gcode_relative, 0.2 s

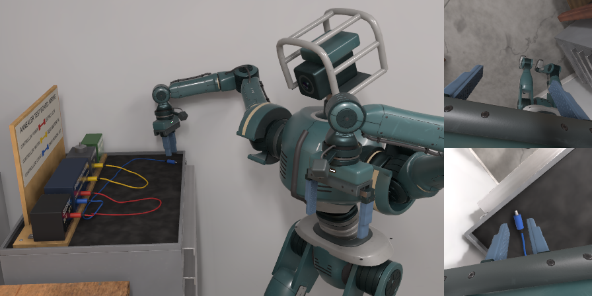R 109 -628 50, -6 12 -99, 89 46 0, 31. L 355 278 233, 0 0 -100, 0 -100 0, 110. Base. Camera 1070 792 696, -60 -72 -35, -76 65 -1

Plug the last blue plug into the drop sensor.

T1 G91 G1 X0.5 Y-1.3 Z-17.9 A0.0 B0.0 C0.5 S30.5
